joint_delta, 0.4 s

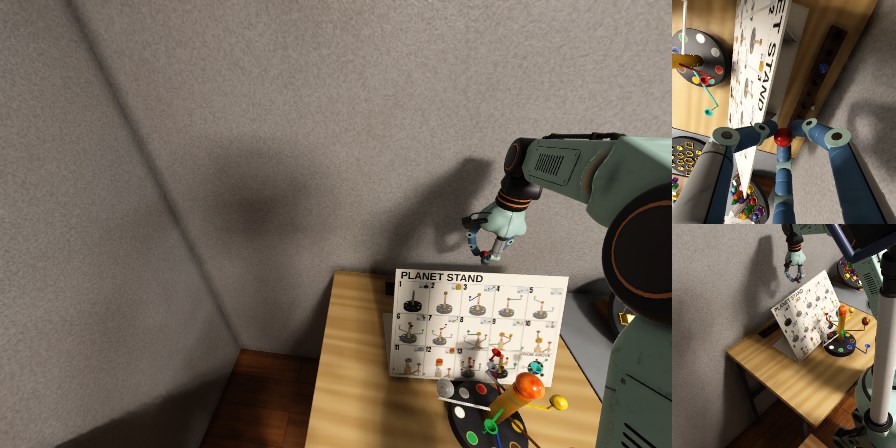R joints 10 24 76 1 73 1, 539 -94 300, 0 -1 -100, 98 -19 1, 17, tips 0 -17 146, 14 8 146, -15 8 146. Torso joints 288. Base. Camera 58 221 733, 79 10 -61, 12 -99 0

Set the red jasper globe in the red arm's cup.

R527363753507392497485t500504498i495497498m504498498 B500500500
